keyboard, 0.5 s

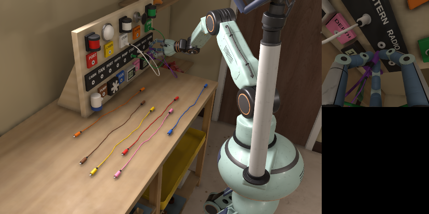R -18 708 1637, -86 30 41, 24 -47 85, 11, tips 0 -12 144, 14 8 145, -9 7 143. Base. Camera 877, 2 56 83, 100 -4 0

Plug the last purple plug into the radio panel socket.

> a13 r2 w9 k6 q1 l13 z5 thumb 0 2 -2 index -2 -1 -2 middle 2 0 -2
